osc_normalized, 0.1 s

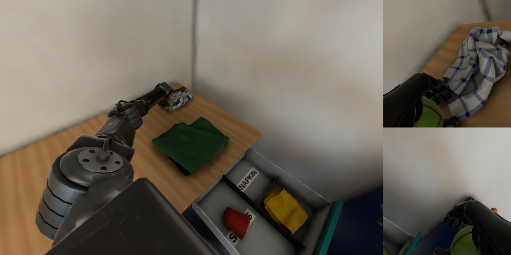R 506 -250 975, 31 -2 -95, 95 -3 31, 49, tips 15 15 124, 21 79 125, 4 79 125, -12 79 121, -28 81 109. L 520 685 816, 1 4 -100, -44 -90 -5, 34, tips 15 -22 125, 21 -71 126, 4 -72 125, -12 -72 122, -28 -74 110. Base. Head 43 46. Camera 81 56 1399, 51 47 -72, 68 -73 0

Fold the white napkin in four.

[0.000, 0.000, 0.000, 0.000, 0.000, 0.000, -0.01, 0.000, 0.000, 0.000, 0.000, 0.000, 0.000, 0.000, 0.000, 0.000, 0.000, 0.000, 0.000, 0.000, 0.000, 0.000, 0.003, 0.000, -0.001, -0.002, 0.000, -0.014, 0.29, 0.000, 0.000, 0.000, 0.000, 0.000, 0.000, 0.000, 0.000, 0.000, 0.000, 0.000, 0.000, 0.000, 0.000, 0.000, 0.000, 0.000, 0.000, 0.000, 0.000]
